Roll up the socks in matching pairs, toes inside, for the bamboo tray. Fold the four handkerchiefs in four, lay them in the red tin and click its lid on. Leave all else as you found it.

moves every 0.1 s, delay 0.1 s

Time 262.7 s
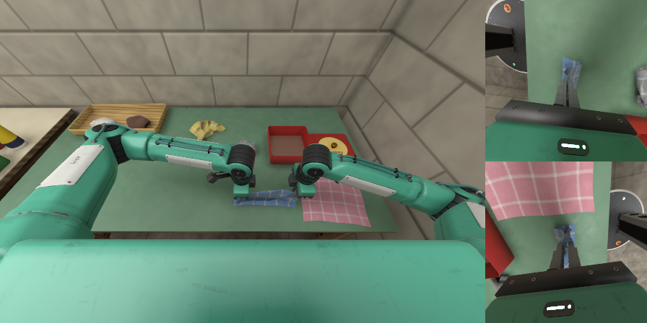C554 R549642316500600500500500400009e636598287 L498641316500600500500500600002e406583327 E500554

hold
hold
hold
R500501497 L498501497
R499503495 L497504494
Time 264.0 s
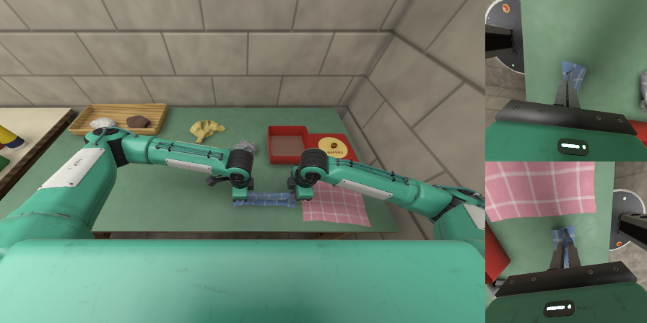C554 R549647316500600500500500400009e636599286 L497646316500600500500500600002e405585326 E500554

R499504508 L499504507
R500504507 L499504508
R500505507 L499505507
R499505507 L500506506
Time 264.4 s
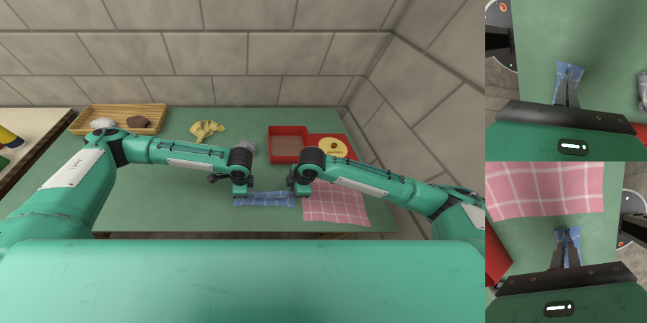C554 R549649320500600500500500400009e636600286 L497648320500600500500500600002e405586325 E500554

R499506507 L500506507
R500506507 L500506508
R500506507 L499506507
R499506507 L499507507
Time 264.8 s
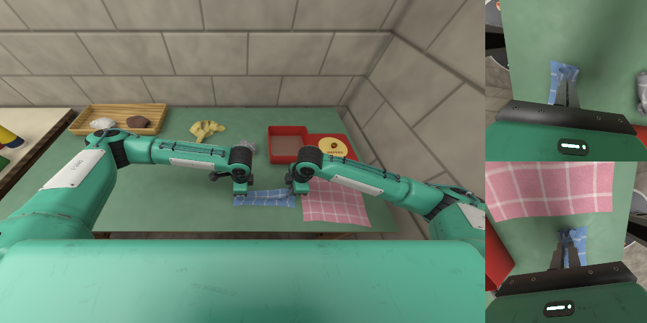C554 R549652323500600500500500400009e635600287 L497651323500600500500500600002e405586325 E500554

R499506507 L499507506
R499506506 L499507506
R499507506 L500507506
R500507506 L500507505
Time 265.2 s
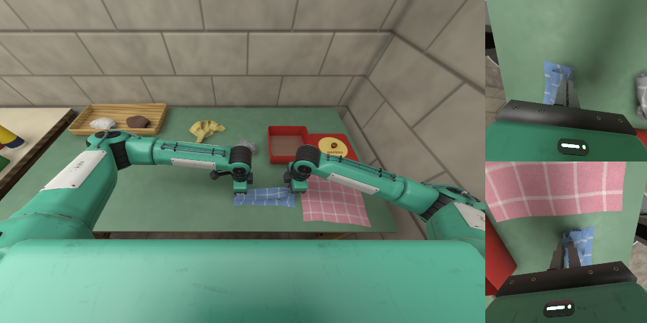C554 R549655326500600500500500400009e634601288 L497654326500600500500500600002e405587325 E500554

R500507505 L499507505
R500507505 L499507505
R499507505 L499507505
R499506504 L499507504
